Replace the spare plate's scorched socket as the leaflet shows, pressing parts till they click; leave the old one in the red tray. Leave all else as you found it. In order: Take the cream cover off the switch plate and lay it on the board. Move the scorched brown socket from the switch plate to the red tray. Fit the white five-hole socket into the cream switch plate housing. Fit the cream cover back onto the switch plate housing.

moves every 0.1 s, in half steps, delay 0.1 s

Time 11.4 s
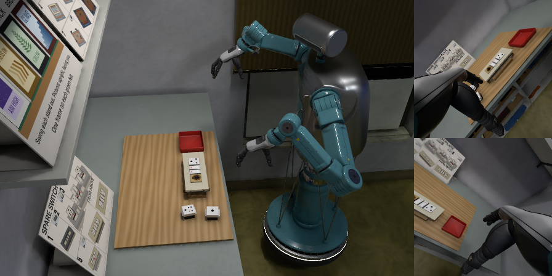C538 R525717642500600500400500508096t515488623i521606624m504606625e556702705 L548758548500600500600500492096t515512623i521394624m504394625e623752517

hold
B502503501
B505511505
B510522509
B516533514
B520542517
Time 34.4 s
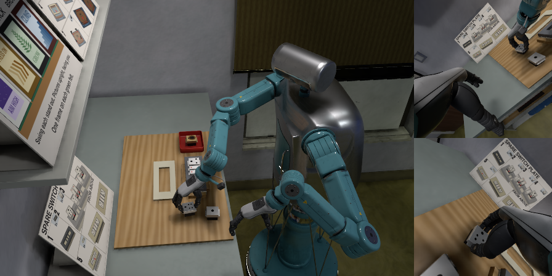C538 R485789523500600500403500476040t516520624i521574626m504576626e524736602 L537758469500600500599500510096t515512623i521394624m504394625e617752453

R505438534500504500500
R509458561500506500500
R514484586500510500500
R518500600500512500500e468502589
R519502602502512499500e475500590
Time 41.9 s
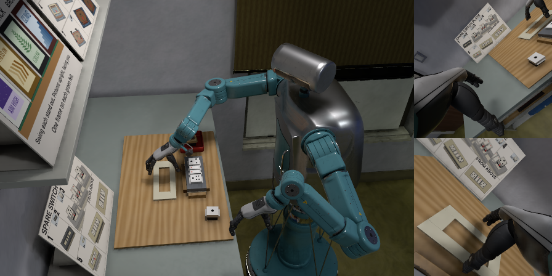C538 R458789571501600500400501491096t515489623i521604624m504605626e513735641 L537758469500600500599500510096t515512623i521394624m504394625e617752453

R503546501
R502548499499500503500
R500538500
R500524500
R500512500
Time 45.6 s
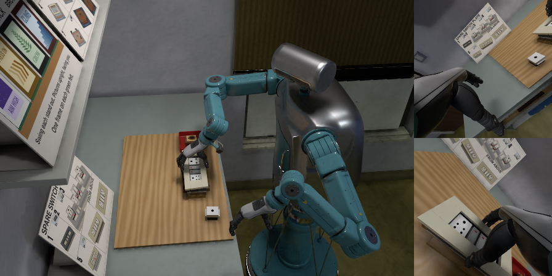C538 R490785573507600507401507493086t514496624i522596625m504598625e513735646 L537758469500600500599500510096t515512623i521394624m504394625e617752453

R499508503t503536499i498473500
R500504504497500499500
R503506505496500500500
R506508503497500502500
R504504500497500506500
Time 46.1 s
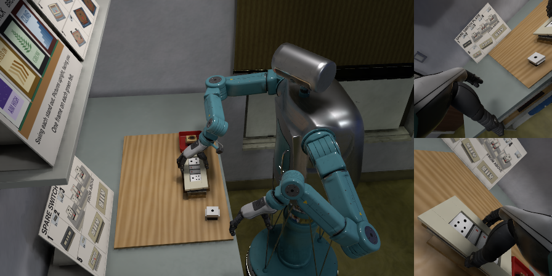C538 R490787574507600505401507493086t515496624i521596625m504598626e513736647 L537758469500600500599500510096t515512623i521394624m504394625e617752453

R504504500498500508500
R503506498499500510500
R502508499499502510500
R502508499499502507500
R500510500500500504500
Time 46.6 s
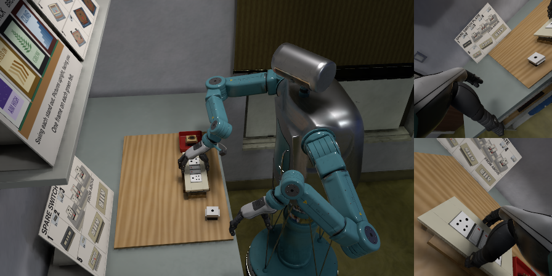C538 R490789574499600503400499493086t514496624i521596625m504598625e514738648 L537758469500600500599500510096t515512623i521394624m504394625e617752453

R500510500e499498498
R500510500
R500510500
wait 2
R500508500t502518501i500486501m500496500
Rt499500500i500500501m500499500
R500506500t500499500i500501500m500501500
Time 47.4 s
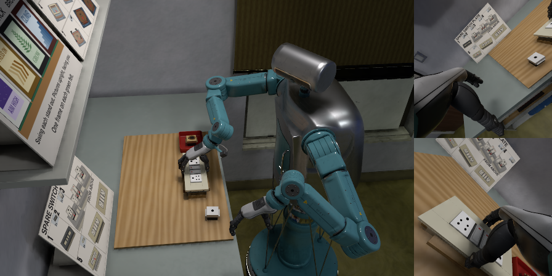C538 R490790574497600503400497493087t514496624i521597625m503598625e514737648 L537758469500600500599500510096t515512623i521394624m504394625e617752453

Rt500499500i500502500m500502500
R500502500t500499500i500501500m500502500
Ri500502500m500503500
R500498500t501496500i500505500m500506500
R500494500m501504500
R500476500
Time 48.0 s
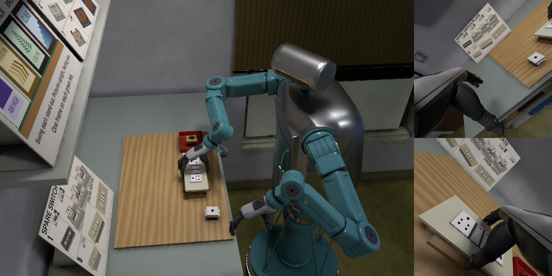C538 R490790574497600503400498493095t514492624i521601625m503602625e514738648 L537758469500600500599500510096t515512623i521394624m504394625e617752453

R500458500
R505442502t501500500
R514434501499500498500
R535442505496498498500e498470508
R552456507494496494500e500476512
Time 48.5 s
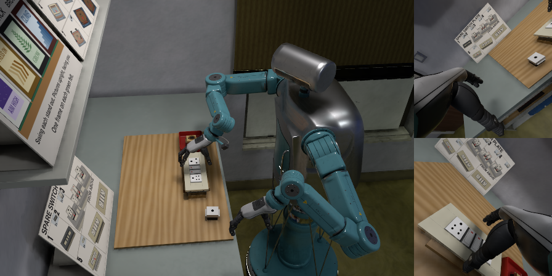C538 R492779574498600502400498493096t515489623i521604625m504605625e513732648 L537758469500600500599500510096t515512623i521394624m504394625e617752453

R540462505
R515464503
R502476499
hold
hold
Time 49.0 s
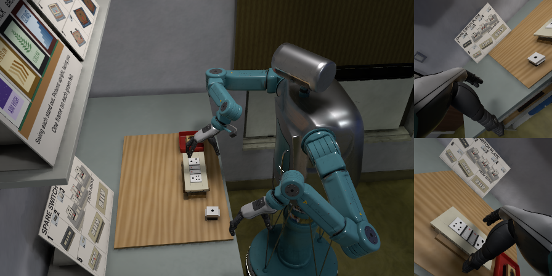C538 R499769575500600500400500491096t515489623i521604625m504605625e513727650 L537758469500600500599500510096t515512623i521394624m504394625e617752453

R500500500
hold
hold
hold
hold
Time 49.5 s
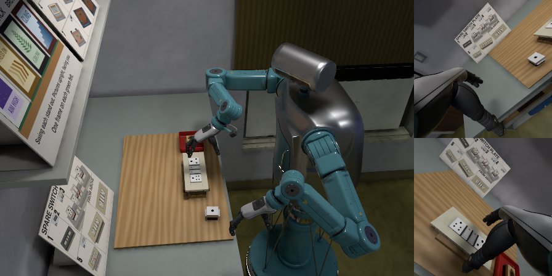C538 R499769575500600500400500491096t515489623i521604625m504605625e513727650 L537758469500600500599500510096t515512623i521394624m504394625e617752453

hold
hold
hold
hold
hold
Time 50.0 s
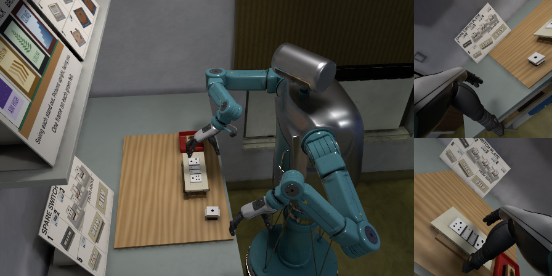C538 R499769575500600500400500491096t515489623i521604625m504605625e513727650 L537758469500600500599500510096t515512623i521394624m504394625e617752453

done
